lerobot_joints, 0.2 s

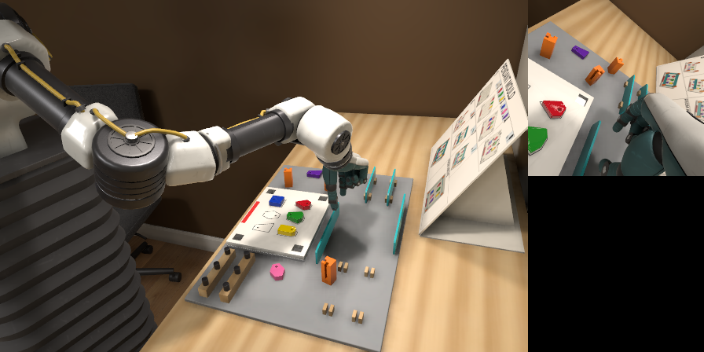R joints 1 62 83 77 -53 -25, 430 -555 87, 0 0 -100, 97 24 0, 24, tips 15 19 124, 15 74 125, 6 43 74, -10 40 66, -21 39 59. Torso joints 440. Base. Camera -175 -955 559, 61 62 -49, 67 -74 -10
{"j1.pos": 0.6, "j2.pos": 62.2, "j3.pos": 83.5, "j4.pos": 76.7, "j5.pos": -53.1, "j6.pos": -24.8, "grip.pos": 25, "thumb_x.pos": 14.7, "thumb_y.pos": 19.2, "thumb_z.pos": 124.3, "index_x.pos": 15.4, "index_y.pos": 74.3, "index_z.pos": 125.3, "middle_x.pos": 6.3, "middle_y.pos": 43.1, "middle_z.pos": 73.9, "ring_x.pos": -9.7, "ring_y.pos": 40.1, "ring_z.pos": 65.9, "little_x.pos": -21.4, "little_y.pos": 38.9, "little_z.pos": 59.5, "t1.pos": 439.7, "forward.pos": 0.0, "left.pos": 0.0, "turn_left.pos": 0.0}

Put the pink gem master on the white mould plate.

{"j1.pos": 8.4, "j2.pos": 61.7, "j3.pos": 72.3, "j4.pos": 89.3, "j5.pos": -65.7, "j6.pos": -54.1, "grip.pos": 26, "thumb_x.pos": 14.6, "thumb_y.pos": 19.3, "thumb_z.pos": 124.3, "index_x.pos": 15.4, "index_y.pos": 74.3, "index_z.pos": 125.3, "middle_x.pos": 6.3, "middle_y.pos": 43.7, "middle_z.pos": 73.4, "ring_x.pos": -9.8, "ring_y.pos": 40.6, "ring_z.pos": 65.3, "little_x.pos": -21.2, "little_y.pos": 38.9, "little_z.pos": 59.5, "t1.pos": 439.7, "forward.pos": 0.1, "left.pos": -0.1, "turn_left.pos": 0.0}
